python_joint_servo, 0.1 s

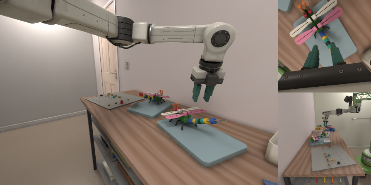R joints -48 86 93 82 -69 -91 75, 887 117 186, 11 30 -95, 94 -33 0, 33. Torso joints 518. Base. Camera 513 -274 325, 28 93 -23, 96 -29 -1
arm.servo_j([-0.843, 1.507, 1.630, 1.432, -1.197, -1.584, 1.310])
arm.gripper.move(0.033)
torso.move(0.518)
base.move(0.000, 0.000, 0.000)

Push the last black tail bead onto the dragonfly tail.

arm.servo_j([-0.899, 1.471, 1.574, 1.433, -1.199, -1.591, 1.438])
